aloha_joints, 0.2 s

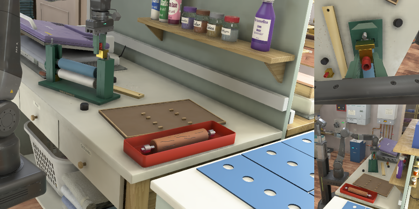R joints -16 20 71 0 89 -84, 519 61 198, 0 0 -100, -98 -18 0, 24. Torso joints 354. Camera -444 -1162 570, 69 64 -35, 70 -71 7
[-0.274, 0.343, 1.239, 0.000, 1.559, -1.474, 0.21, 0.354]

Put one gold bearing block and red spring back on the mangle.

[-0.274, 0.343, 1.247, -0.001, 1.550, -1.474, 0.00, 0.354]
